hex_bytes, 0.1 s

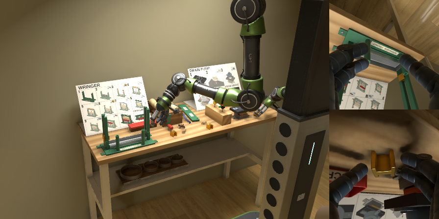R 636 815 1833, -50 83 25, -45 0 -89, 43, tips 0 -31 145, 12 30 146, -12 30 146. L -33 657 1336, -33 94 9, -55 -12 -82, 40, tips 0 29 145, 12 -28 146, -12 -28 146. Base. Camera 840, 0 40 92, 100 -1 0

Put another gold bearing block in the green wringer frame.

7FE804800800800800A7E800800800800800800800800800800800800800800800AE7800800800800800800800800800800800800
